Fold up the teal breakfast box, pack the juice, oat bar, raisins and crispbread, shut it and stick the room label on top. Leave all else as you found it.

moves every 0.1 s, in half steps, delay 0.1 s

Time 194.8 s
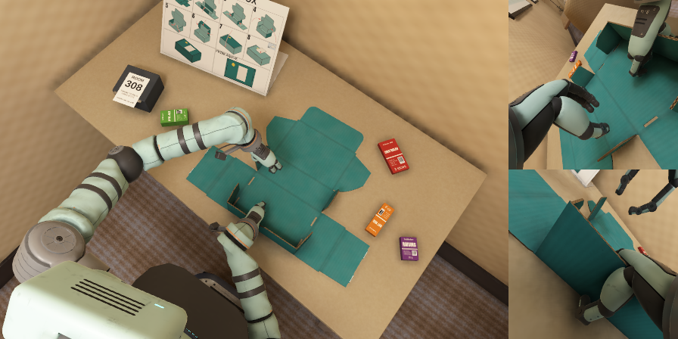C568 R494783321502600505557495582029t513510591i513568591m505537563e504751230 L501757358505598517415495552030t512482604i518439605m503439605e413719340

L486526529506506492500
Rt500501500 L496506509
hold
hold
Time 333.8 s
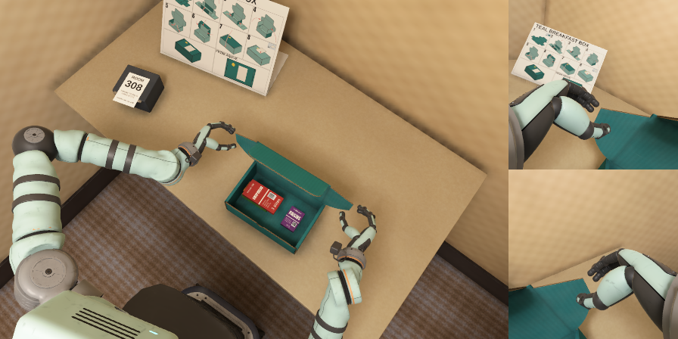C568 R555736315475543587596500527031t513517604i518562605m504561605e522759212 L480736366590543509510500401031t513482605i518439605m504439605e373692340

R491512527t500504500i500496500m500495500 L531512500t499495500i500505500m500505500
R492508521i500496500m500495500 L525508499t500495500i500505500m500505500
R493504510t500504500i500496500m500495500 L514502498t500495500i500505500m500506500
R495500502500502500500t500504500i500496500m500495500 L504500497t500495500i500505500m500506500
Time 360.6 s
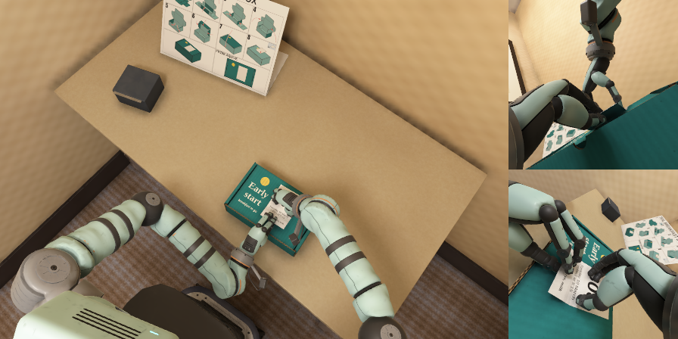C568 R514761325500600501435499576035t512515604i518562605m503562604e556703241 L507760315555547569488586451002t514469605i517456606m504453605e424738317

Ri501502501m501503503 Lt499505499i500492500m500494500
Rt501502500 L496494496t499504499i501494500m500497501
Ri500502500 L496494496t499503499
Rm500504502 Li501499500
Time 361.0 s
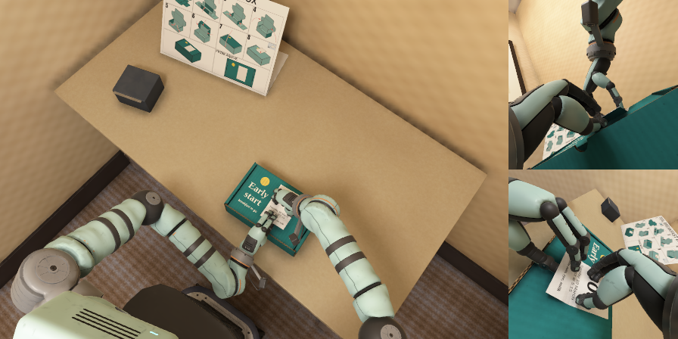C568 R514761325500600501435499576035t513515605i518563606m504562605e556703241 L507759315555547569488586451014t513475605i517448605m504448605e424737318

Lt499500499
L497496496t499499499
Ri499501500m501504502 Lt499498499
L497496496
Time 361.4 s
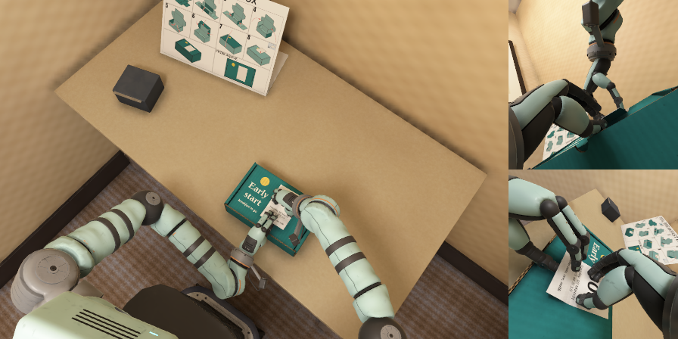C568 R514761325500600502435499576035t512515605i518564606m503562605e556703241 L507759315555547569488586451015t513476604i517448605m504448605e424737318

Rt501501499m501504502 L497496496t499498500
Ri500500499m501505502 L496496496t499498500
L496494496t500498500
Ri500499500 L495494493t500497500
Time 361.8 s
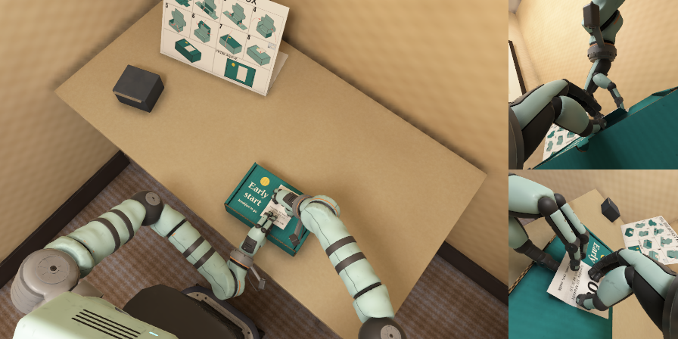C568 R515761325500600502435498576036t513515604i518564605m503563605e556703241 L507759314555547569488586451014t512474604i517448605m504448605e424737317

Ri500500501m500503502 L493496492
Rt501505500i500497500m500500501 L493496492
Rt501509499i500495499m500498500 L492496489
L492494489
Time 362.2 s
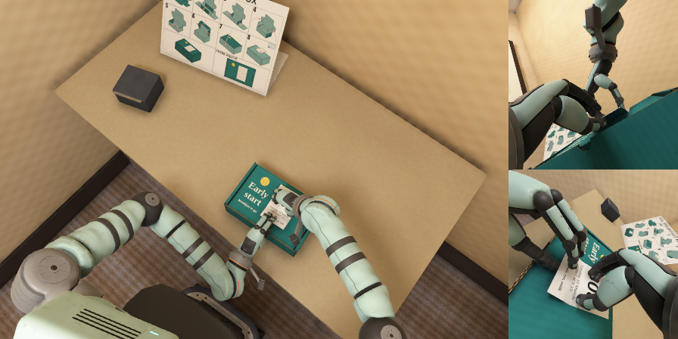C568 R514761325499600502435498576035t513515604i518564605m503562604e556703241 L506759313555547569488586451013t513473605i517448605m504448605e424738317

Rt500508499 L492494489t500499500
Rt501506500i500499501 L493498492t500501500
Rt501505500m500499501 L493498492
hold
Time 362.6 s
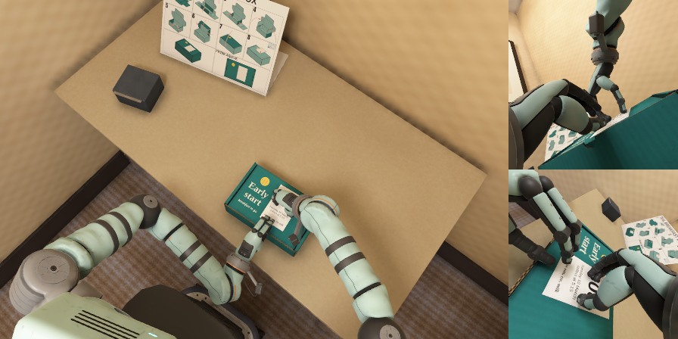C568 R514761324500600501435499576032t512516604i518561605m503562604e556703241 L504758311555547569488586451012t512472604i517448605m504448605e422740316

Rt501503500m500500501 L498498499
Rt501502500i500501500m500501501
hold
Rt501501500i500502500
hold
Rt501500500
L502500501
hold
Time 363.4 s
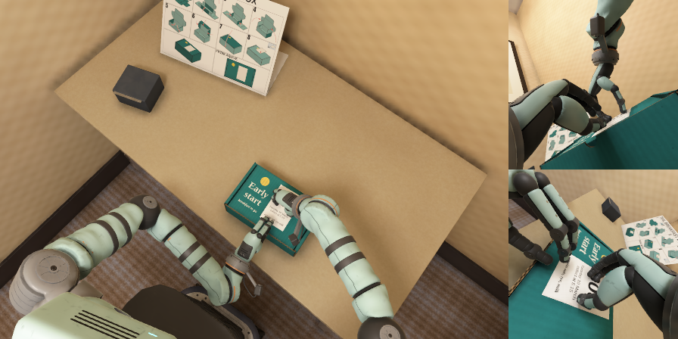C568 R514761324500600501434499576031t512517604i517560605m503561604e556703241 L504758311555547569488586451013t512473604i517448605m504448605e422740316

Rm500502501
hold
hold
Ri500502501 L462484495
L427470490
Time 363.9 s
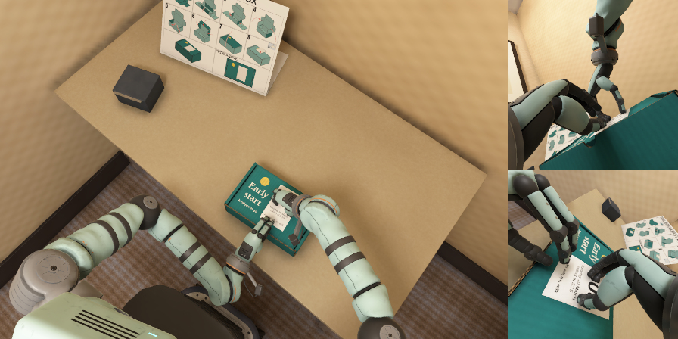C568 R514761324500600501434499576032t512517604i517560605m503561604e556703241 L503758310555547569488586451013t512473604i517448605m504448605e422740316

L414464511e424502527
R499512497 L417462537e425478543
R497500496498502499500 L422464553e426462550
R494486490498504499500 L428466560e428446551
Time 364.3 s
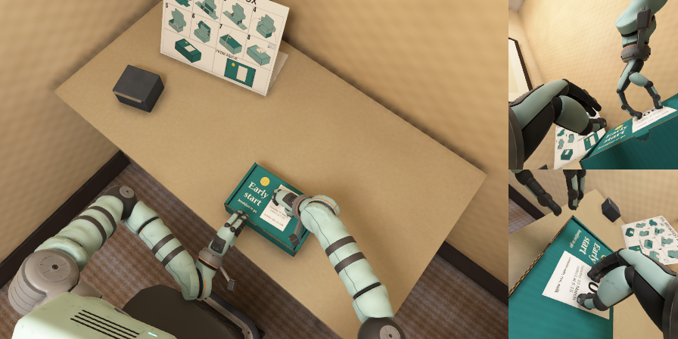C568 R514761324499600501435499576032t512517604i517560605m503562604e556703241 L485750315555547569488586450013t512473604i517448605m504448605e406740322

R484482479498502499500t500499500i501503500 L429464563e430434550
R476482468 L433464558e438428543
R474494463i500501500 L458478535
R478504467
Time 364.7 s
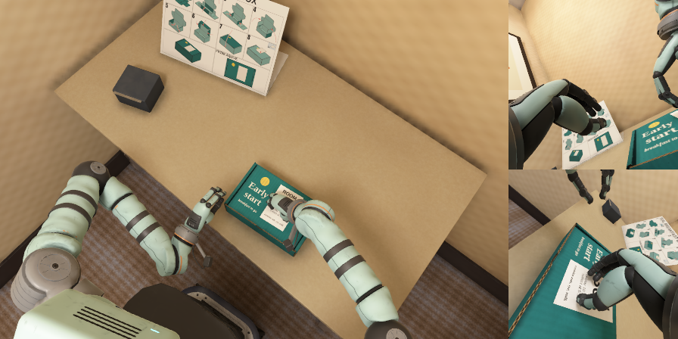C568 R511758320500600500436500577034t512516604i518563605m503563605e558700239 L471744328555547569488586451013t512473604i517448605m504448605e391726333

R488516479
R497522492
R498514499 L498498499
hold
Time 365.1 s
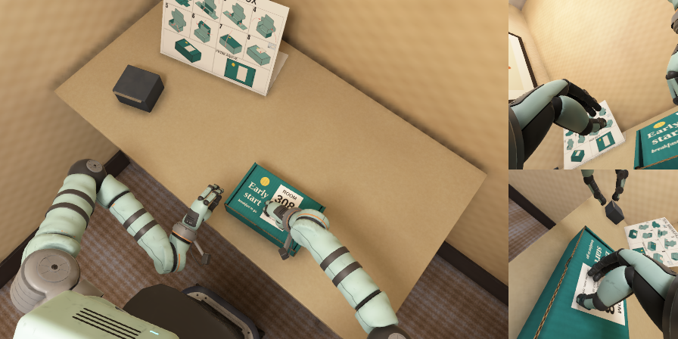C568 R508761316500600500436500577034t512516604i518563605m503562605e559701237 L471743328555547569488586451013t512473604i517448605m504448605e389724334

hold
Rm500502501
R503498495 Lt500503500i500497500m500497500
R518462487500500500500 L496496500t500509500i500492500m500492500
R537424476503500504500 L489492499t500511500i500489500m500489500
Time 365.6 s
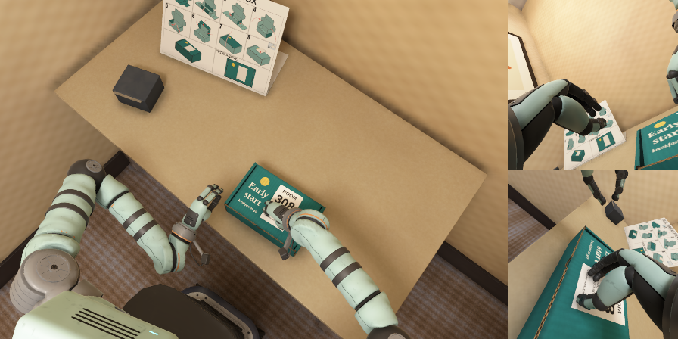C568 R509761316500600500436499577035t512516604i517563605m503563605e559701237 L470743328555547569488586451014t512474604i517447605m504448605e389725334

R563426458505500507500 L486490497
R589448442506500510500m500499500 L486492497
R602458434505500512500 L487492498
R602462434505498512500 L489492499
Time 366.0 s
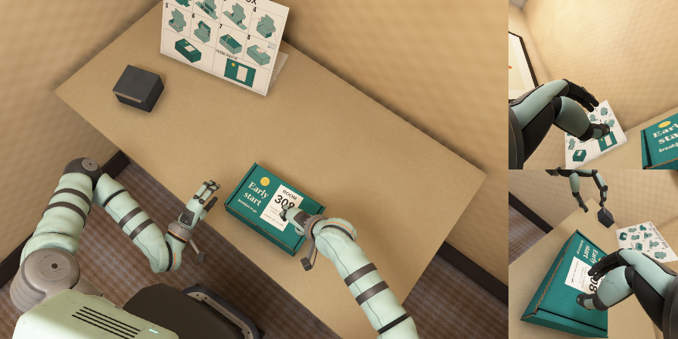C568 R522748308495600504436494577035t512516604i518563605m503564606e566694222 L468742329555547569488586451034t512484604i518437605m504437606e387723334

R603462437507498512500 L488494501
R594464442506500510500 L486494502
R556476463504500506500
R518490487
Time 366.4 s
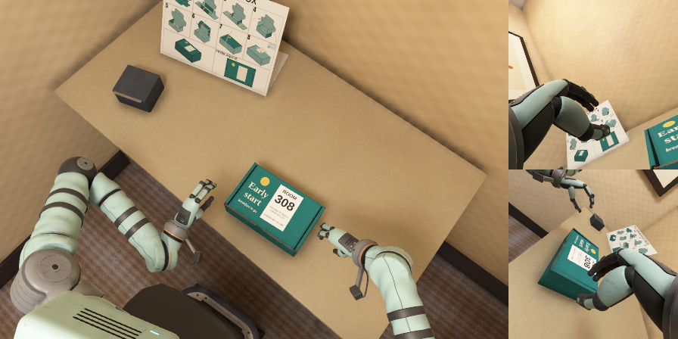C568 R544740294487599509437484576035t512516604i518563605m503563606e569692202 L466741329555547569488586451035t512484604i518436605m504437606e384722334

hold
hold
hold
hold
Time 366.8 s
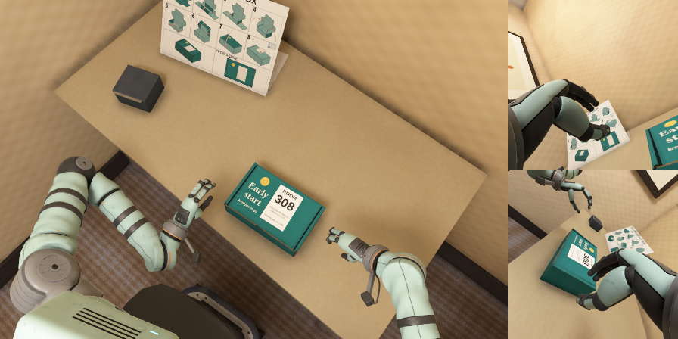C568 R546739293485598510437483576035t512516604i518563605m503563606e569692200 L465741329555547569488586451035t512484604i518436605m504437606e384722334

L497496496
L496496496
hold
hold
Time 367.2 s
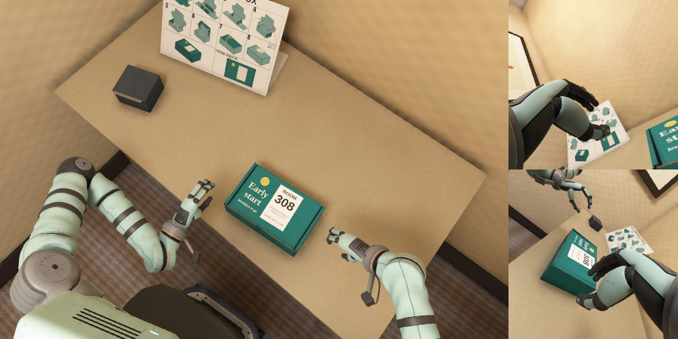C568 R546739292485598510437483576035t512516604i518563605m503563606e569692200 L465741329555547569488586451035t512484604i518436605m504437606e383722334

hold
hold
hold
hold
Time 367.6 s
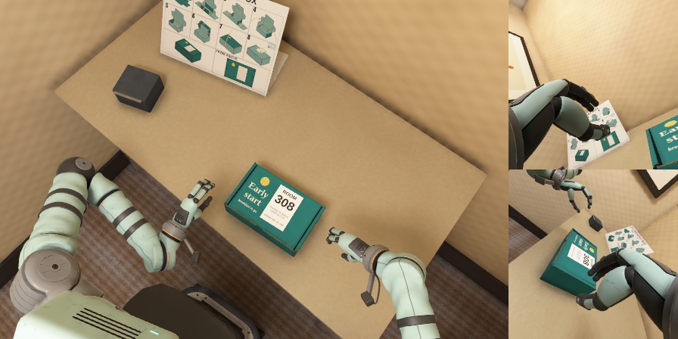C568 R546739292485598510437483576035t512516604i518563605m503563606e569692200 L465741329555547569488586451035t512484604i518436605m504437606e383722334

hold
hold
hold
hold
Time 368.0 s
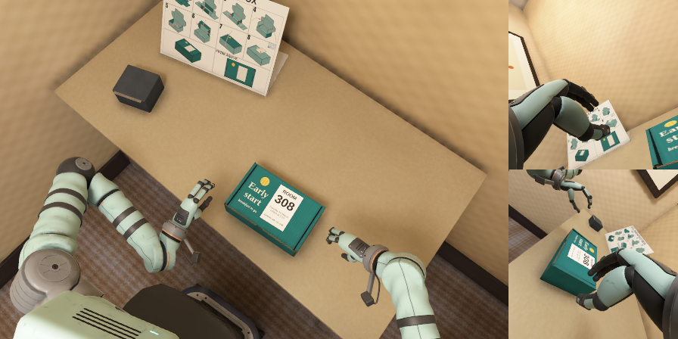C568 R546739292485598510437483576035t512516604i518563605m503563606e569692200 L465741329555547569488586451035t512484604i518436605m504437606e383722334

done
